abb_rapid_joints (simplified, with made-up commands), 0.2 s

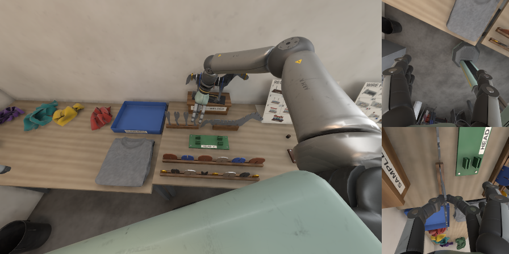R joints 99 28 -127 68 -50 32 -24, 644 -204 168, -3 27 -96, -95 29 12, 0, tips 0 -9 144, 23 79 145, 0 7 146, -23 79 145. L joints 15 135 -4 125 -72 43 -146, 340 446 460, 0 0 -100, 0 -100 0, 126, tips 0 76 145, 23 -74 147, 0 -74 147, -23 -74 147. Torso joints 883. Base. Head -16 53. Camera 126 -19 751, 57 -17 -80, -28 -96 0
T_ROB_R: MoveAbsJ [99.4,27.5,-127.4,68.2,-50.5,32.1,-24.4], v10, fine, tool0;
T_ROB_R: g_MoveTo 0.0;
T_ROB_R: Set_thumb [0.0,-8.7,144.4];
T_ROB_R: Set_index [23.0,79.1,144.7];
T_ROB_R: Set_middle [0.0,7.0,146.0];
T_ROB_R: Set_ring [-23.0,79.1,144.7];
T_ROB_L: MoveAbsJ [14.6,135.2,-4.2,124.6,-72.0,42.8,-146.1], v10, fine, tool0;
T_ROB_L: g_MoveTo 126.1;
T_ROB_L: Set_thumb [0.0,75.7,144.9];
T_ROB_L: Set_index [23.0,-74.1,146.5];
T_ROB_L: Set_middle [0.0,-74.1,146.5];
T_ROB_L: Set_ring [-23.0,-74.1,146.5];
Set_torso [883.4];
Set_base [0.0,0.0,0.0];
Set_head [-16.1,53.3];

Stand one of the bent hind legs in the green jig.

T_ROB_R: MoveAbsJ [100.9,28.4,-127.0,70.2,-51.5,31.9,-24.0], v80, fine, tool0;
T_ROB_R: Set_thumb [0.0,4.3,137.3];
T_ROB_R: Set_index [23.0,78.8,144.9];
T_ROB_R: Set_middle [0.0,-14.3,134.6];
T_ROB_R: Set_ring [-23.0,78.8,144.9];
T_ROB_L: MoveAbsJ [14.6,135.2,-4.3,124.6,-72.0,42.8,-146.1], v10, fine, tool0;
Set_base [0.0,0.1,0.0];
Set_head [-16.0,53.3];
